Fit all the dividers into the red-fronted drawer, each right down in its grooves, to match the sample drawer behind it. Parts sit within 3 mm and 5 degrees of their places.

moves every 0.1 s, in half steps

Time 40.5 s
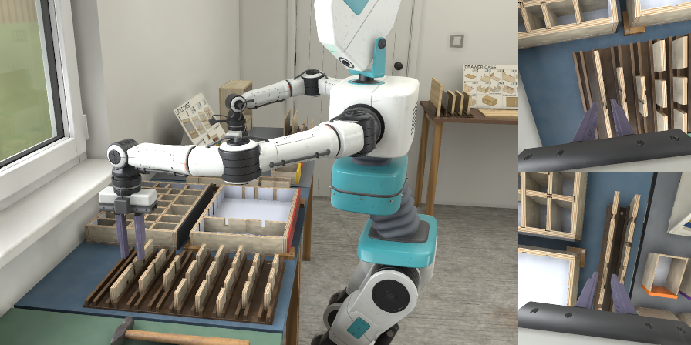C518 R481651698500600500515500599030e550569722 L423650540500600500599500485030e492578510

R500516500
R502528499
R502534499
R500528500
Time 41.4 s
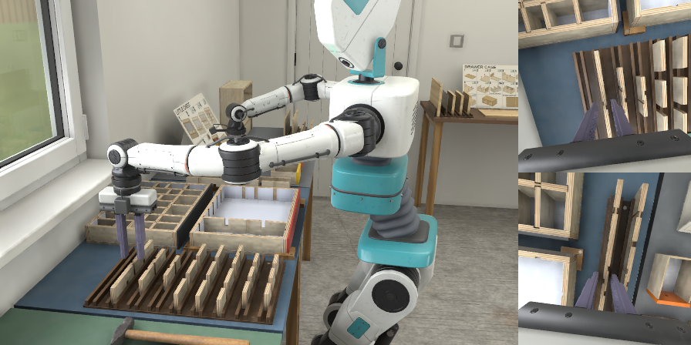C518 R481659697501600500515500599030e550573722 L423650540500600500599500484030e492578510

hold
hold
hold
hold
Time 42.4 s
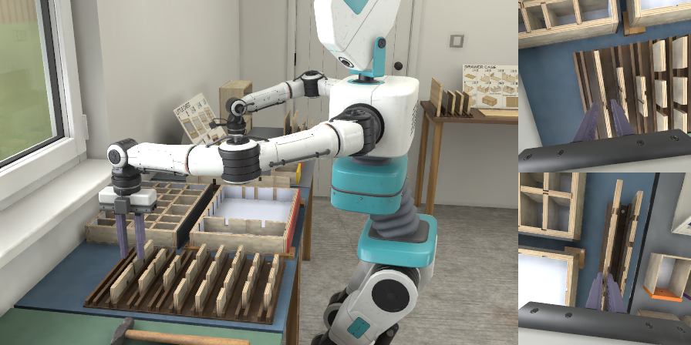C518 R481652697500600500515500599009e550570722 L423650540500600500599500485030e492578510

R501422489499492498500
R499444473499482498500
R499474457500472500500
R499494447502466499500
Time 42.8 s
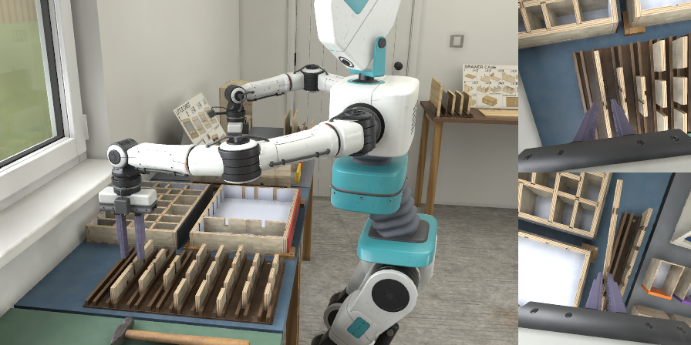C518 R481642690501600500499500600009e549565721 L423650540500600500599500485030e492578510

R498500443500464500500
R498500443500464500500
R499500444500464500500
R500500442500464500500
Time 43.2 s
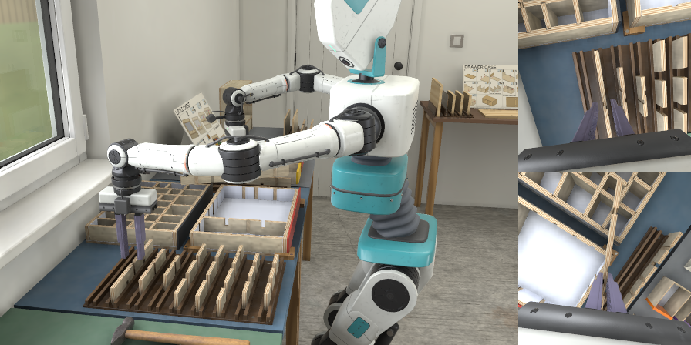C518 R481642677501600501471500596009e545565716 L423650540500600500599500484030e492578510

R500500442497464500500
R498498443497464500500
R499498444500464500500
R499500444500464500500
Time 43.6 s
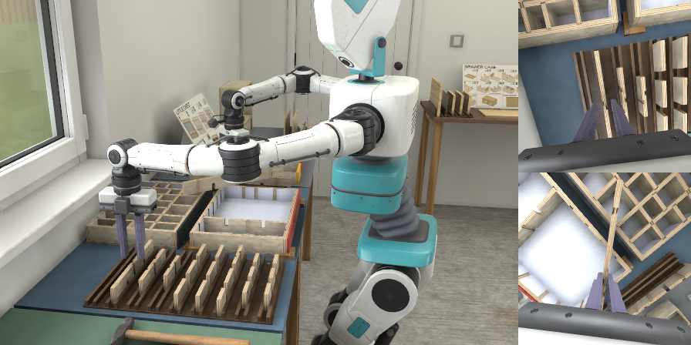C518 R481642665501600501445500584009e540565711 L423650540500600500599500484030e492578510

R498500443500464500500
R498500443498464501500
R498500443498464501500
R499500444500464500500
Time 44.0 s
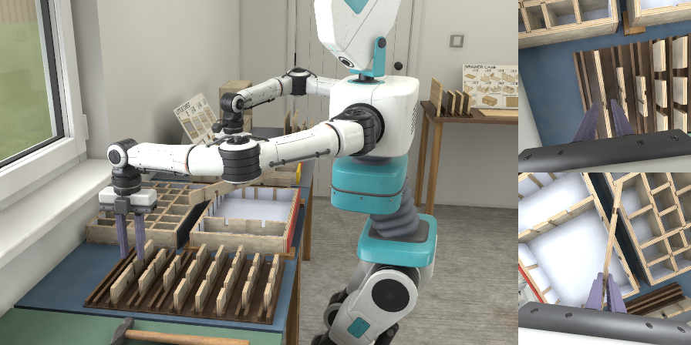C518 R481642652501600500424500565009e535566704 L423650540500600500599500485030e492578510

R499500444500464500500
R498500443500464500500e480492462
R498498443500464500500e479496461
R499498444500464500500e481504464
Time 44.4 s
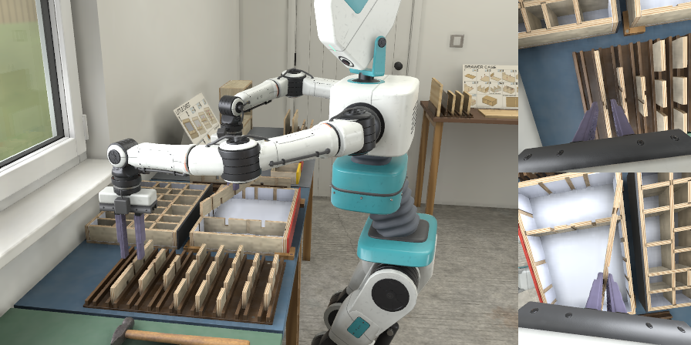C518 R481642641501600501410500544009e530565695 L423650540500600500599500485030e492578510

R499500444498464501500e482500461
R497506448498466501500e483502460
R497510454498470501500e485510466
R499512470500480500500
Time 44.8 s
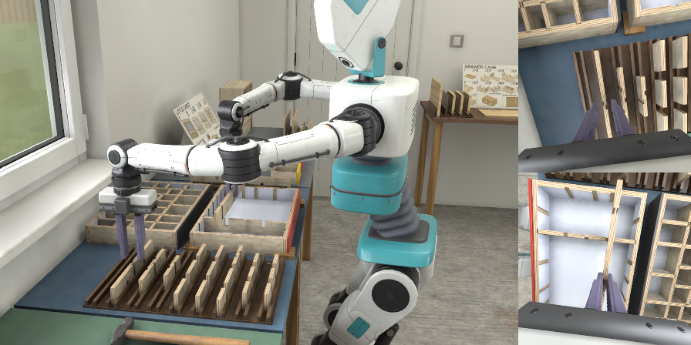C518 R480643628501600501401500517009e527567687 L423650540500600500599500485030e492578510

R500510487500492500500
hold
hold
hold
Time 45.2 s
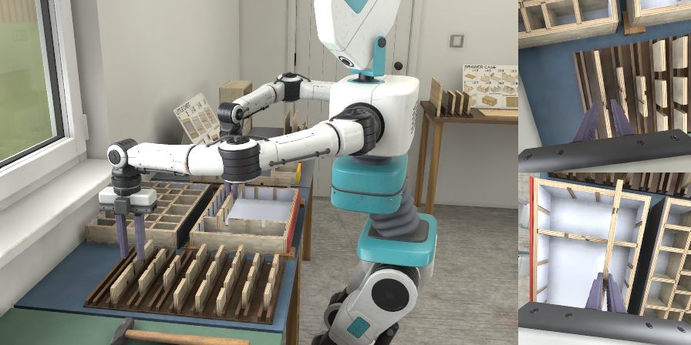C518 R480644628500600501401500515009e526567686 L423650540500600500599500485030e492578510

R502504499
R502510499
R502516499
R500518500
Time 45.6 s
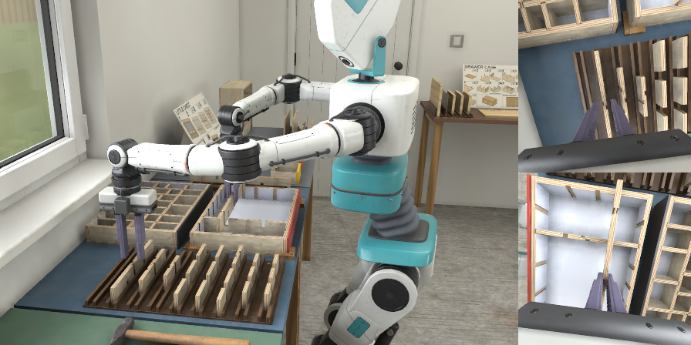C518 R481647627501600501401500515009e526569686 L423650540500600500599500485030e492578510

R500512500
R500504500
hold
hold
R500510500
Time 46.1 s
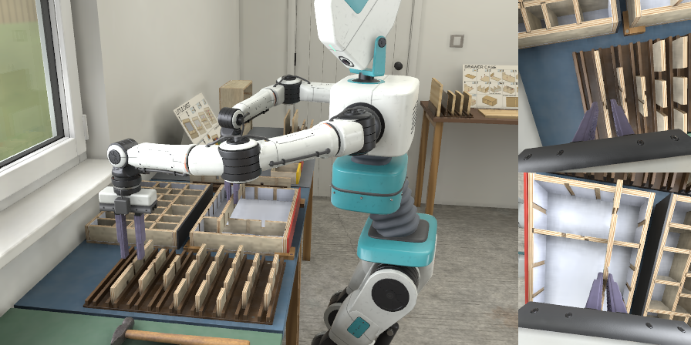C518 R481648627500600501401500515009e526569685 L423650540500600500599500485030e492578510

R500520500
R500524500
R500522500
R500514500
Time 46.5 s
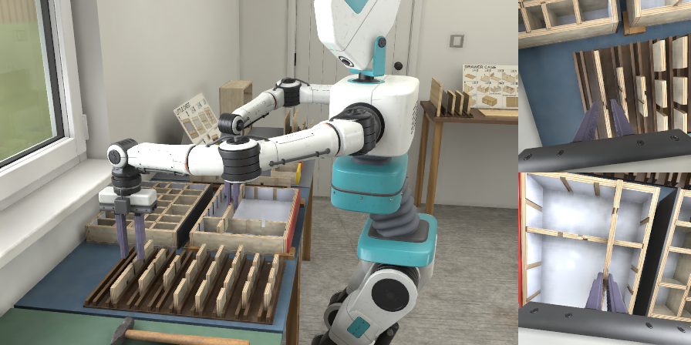C518 R481653627501600501401500515009e526572685 L423650540500600500599500485030e492578510

hold
hold
hold
R500518500
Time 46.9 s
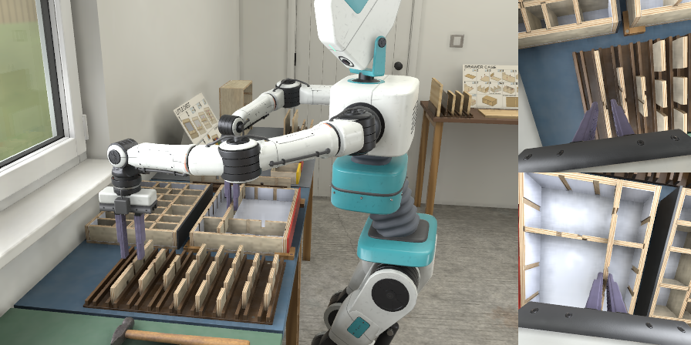C518 R481654627500600501401500515009e526572685 L423650540500600500599500485030e492578510

R500532500
R500524500
R500506500
hold
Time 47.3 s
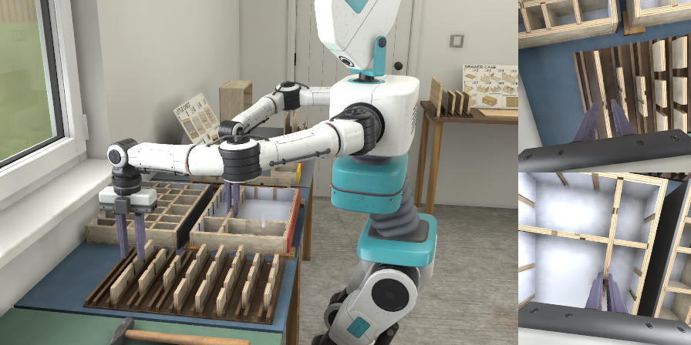C518 R481658627500600501401500515009e526575685 L423650540500600500599500485030e492578510

hold
R500502500500498500521
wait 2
R500502500500500500500
hold
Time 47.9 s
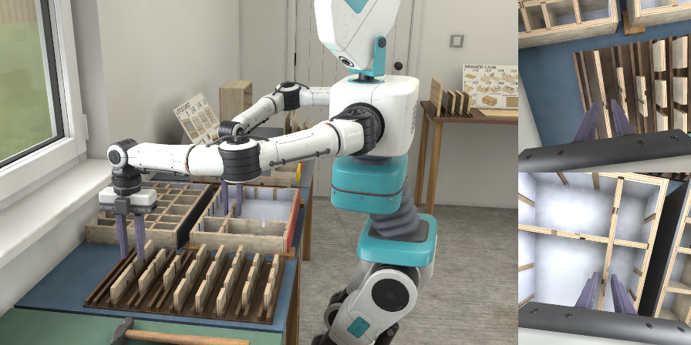C518 R480658627500600501401500515030e526575685 L423650540500600500599500485030e492578510

hold
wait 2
R500478500
R501458502
R500450516498492501500
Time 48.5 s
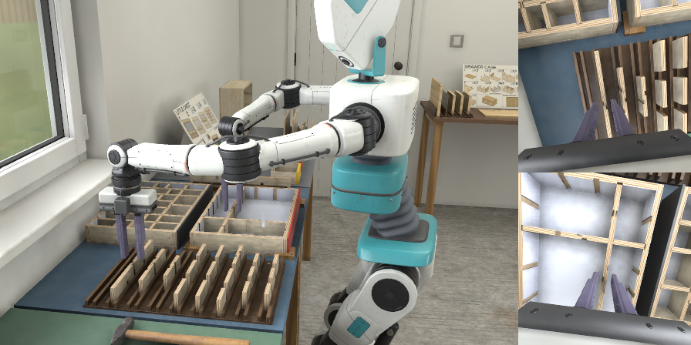C518 R481654627500600501401500515030e526572685 L423650540500600500599500485030e492578510

R501456533498482501500
R501472550500472500500
R504492563502466499500
R504500569500462500500
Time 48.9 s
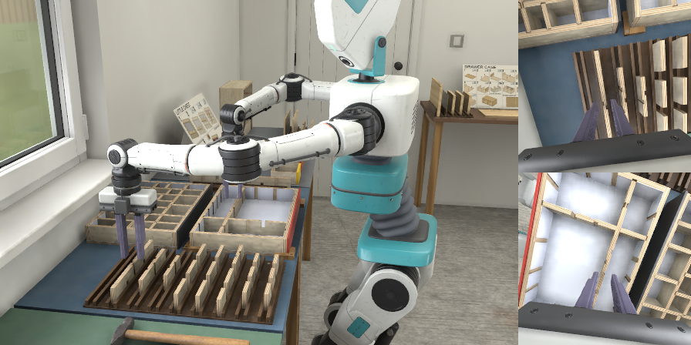C518 R481647638499600500400499495030e529569694 L423650540500600500599500485030e492578510

R502500570500462500500
R504500569502462499500
R504500569502462499500
R502500570500462500500
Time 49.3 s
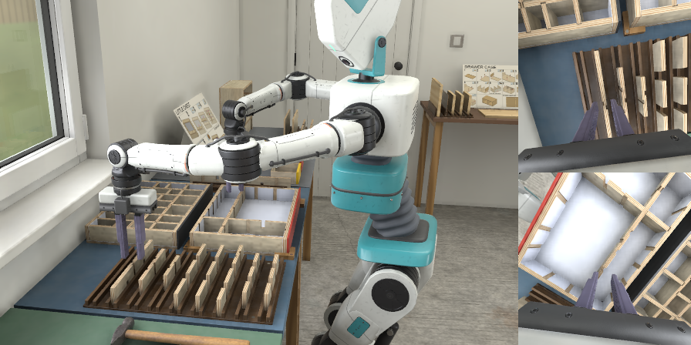C518 R481647653499600500406499466030e535569705 L423650540500600500599500485030e492578510

R502500570500462500500
R504502569502462499500
R504502569502462499500
R504500569500462500500
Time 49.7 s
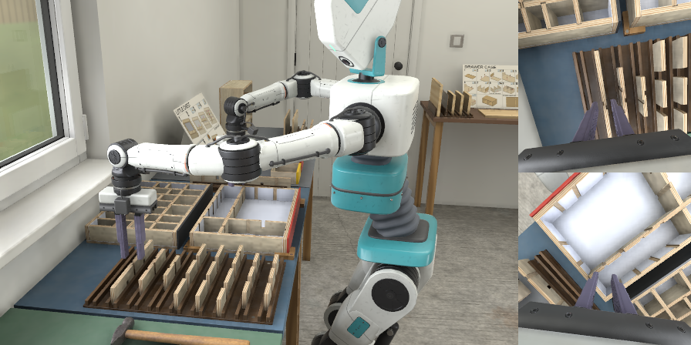C518 R482648667499600500418500443030e542570714 L423650540500600500599500485030e492578510

R504500569500462500500
R502500570502460499500
R502500570502460499500
R502500567500462500500
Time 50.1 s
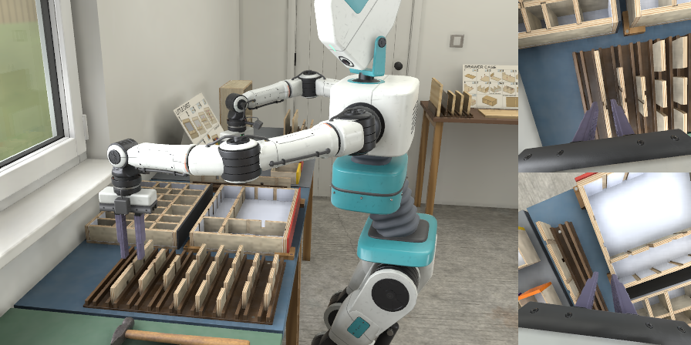C518 R482647684500600500442500419030e548570720 L423650540500600500599500485030e492578510

R504500569500462500500
R504500569500462500500
R502502567500462500500
R503506564502464499500e517500512
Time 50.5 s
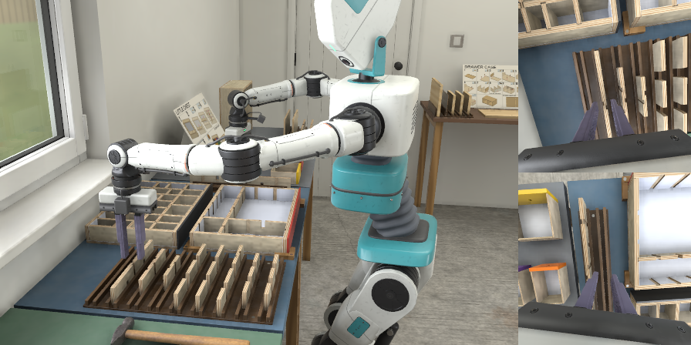C518 R482648698500600499465499406030e553571724 L423650540500600500599500485030e492578510

R503510559503468500500e516498510
R501514540501478502500
R499512518500490500500
R499506506 L500500500
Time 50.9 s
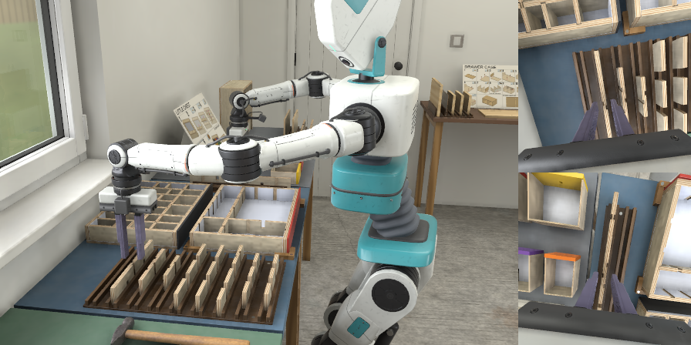C518 R483650709500600499485499401030e555572726 L423650540500600500599500484030e492578510

hold
hold
hold
R499508498
R499516498
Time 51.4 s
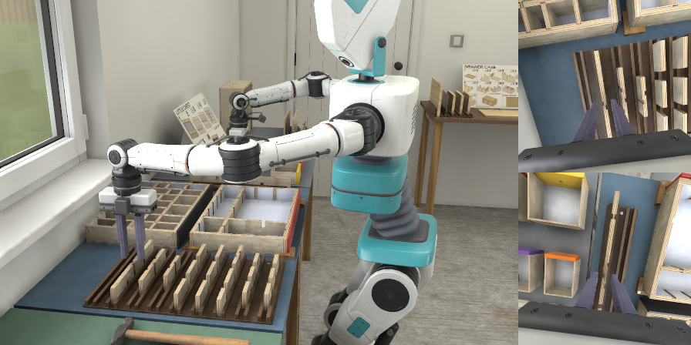C518 R483651709500600500485500401030e555572726 L423650540500600500599500485030e492578510

R502528499
R500534500
R500530500
R500520500
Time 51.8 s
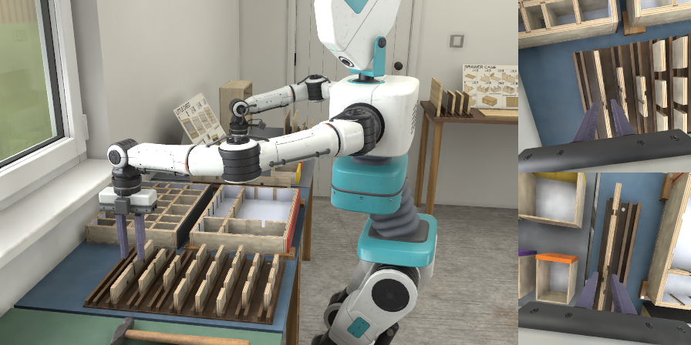C518 R483657709500600500485500401030e554575725 L423650540500600500599500485030e492578510

R500510500
R500504500
hold
R500500500500498500470
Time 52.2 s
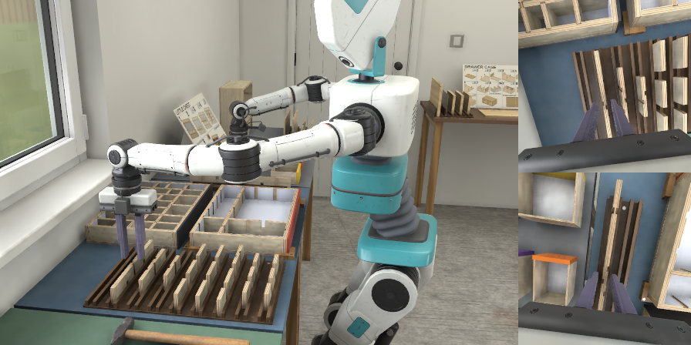C518 R483659709500600500485500401030e554576725 L423650540500600500599500485030e492578510

hold
hold
hold
hold
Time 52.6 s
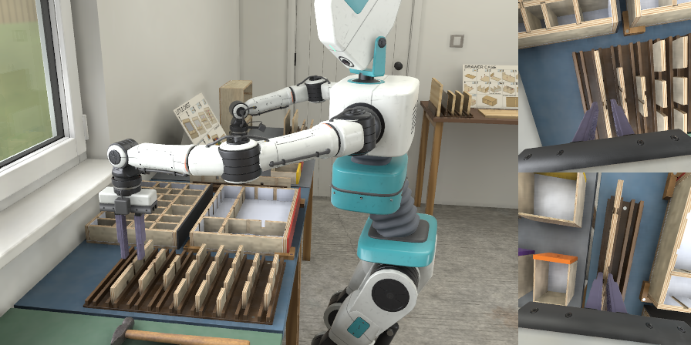C518 R483659709500600500485500401009e554576725 L423650540500600500599500485030e492578510

hold
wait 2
R500478500
R502452499
R501428494500504500500
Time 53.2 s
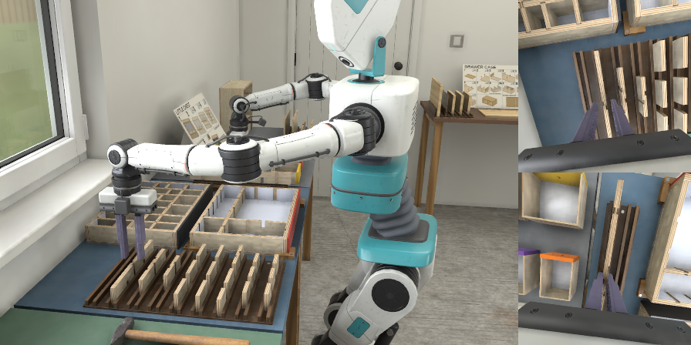C518 R483654709500600500485500401009e555573726 L423650540500600500599500485030e492578510

R503422488500508500500
R509444467500518500500
R516474446500528500500
R519492437500532500500
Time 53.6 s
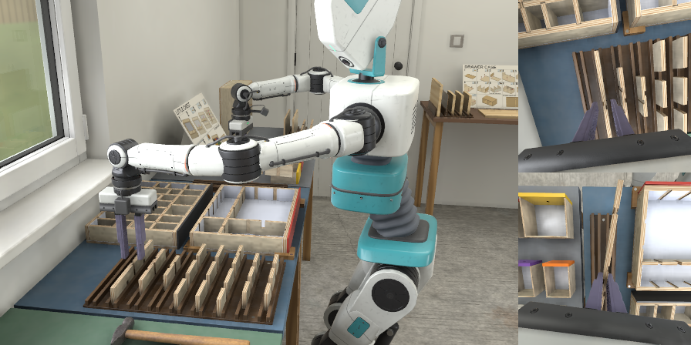C518 R485642701499600500472500404009e556568726 L423650540500600500599500485030e492578510

R518498432499536498500
R518500429499536498500e487490490
R520500428499536498500
R521500430500536500500
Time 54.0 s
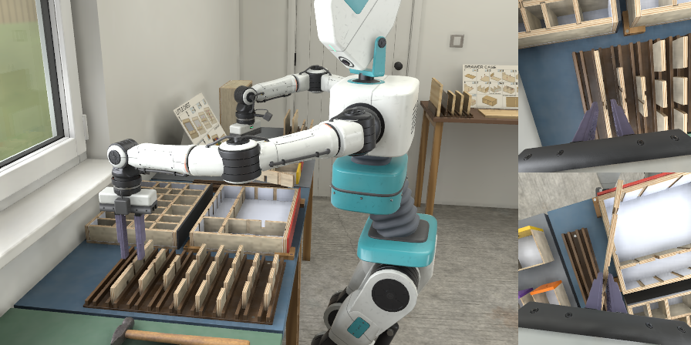C518 R490642684500600501444500417009e553566724 L423650540500600500599500485030e492578510

R519500431500536500500
R519500431497536500500
R519500431497538500500
R519500431500536500500
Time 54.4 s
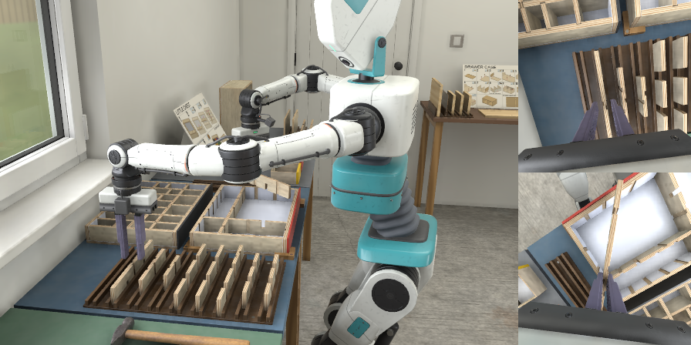C518 R494642669500600500423500437009e549566721 L423650540500600500599500484030e492578510

R519498431500536500500
R519498431499536498500
R519500431499536498500
R519500431500536500500
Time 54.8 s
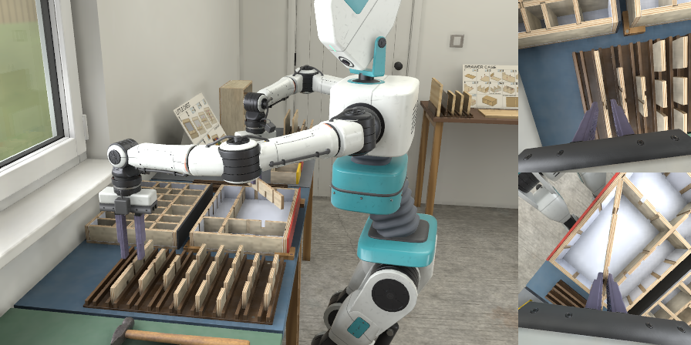C518 R499642653500600501408501461009e543565715 L423650540500600500599500485030e492578510

R519500431498538501500e472492468
R519498431498538501500e473492466
R519500431500536500500e470492460
R519500431500536500500
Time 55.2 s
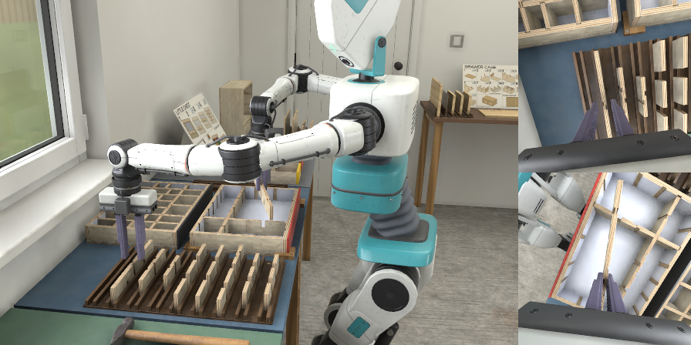C518 R503642640500600501401500485009e536563706 L423651540500600500599500484030e492578510

R519500431500536500500
R519506434497534500500
R515510442497530500500
R510512464500518500500
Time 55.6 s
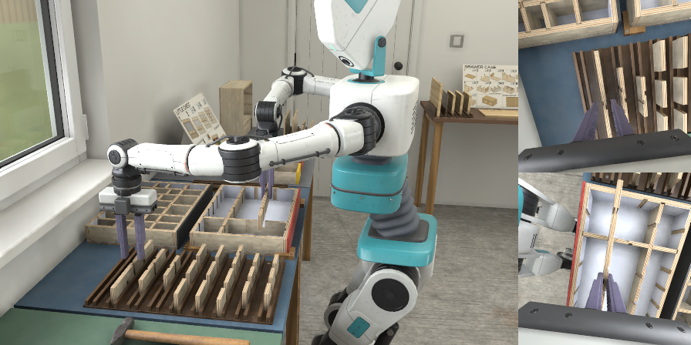C518 R508643624500600500401500512009e530564696 L423650540500600500599500485030e492578510

R503512485500508500500
R502506496
hold
hold
hold
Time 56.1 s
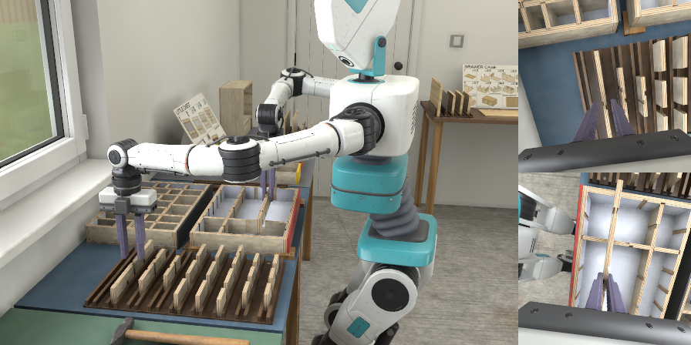C518 R508645623500600500401500514009e530564694 L423650540500600500599500484030e492578510

R497504500
R497508500
R500516500
R502520499
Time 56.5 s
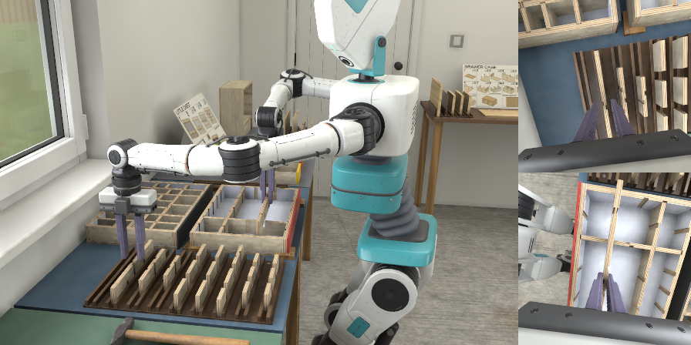C518 R508647623500600500401500514009e529565694 L423650540500600500599500485030e492578510

R502512499
R500504500
hold
hold
R500510500
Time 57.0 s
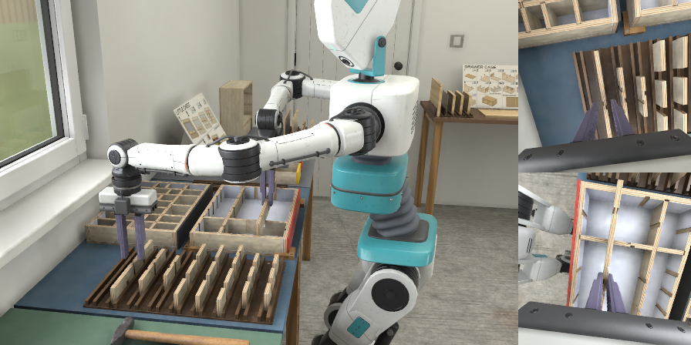C518 R508648623500600500401500515009e529566694 L423650540500600500599500485030e492578510

R500520500
R500524500
R500522500
R500514500
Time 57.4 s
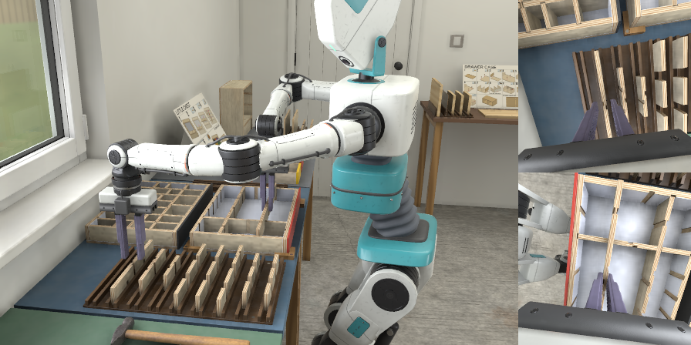C518 R508653623500600500401500514009e529569693 L423650540500600500599500485030e492578510

R500504500
hold
hold
R500516500
